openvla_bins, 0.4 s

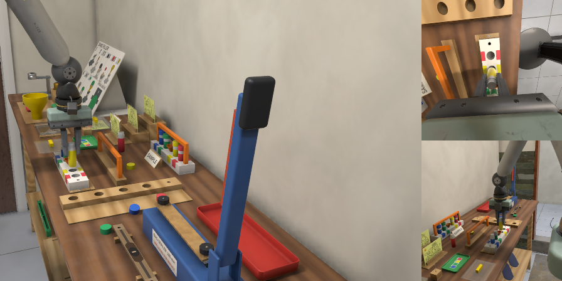R -389 27 1227, -5 94 33, -89 11 -45, 21. Base. Camera 537, 5 -94 -33

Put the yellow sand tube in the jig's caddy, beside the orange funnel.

127 131 129 128 128 128 39 128 128 128
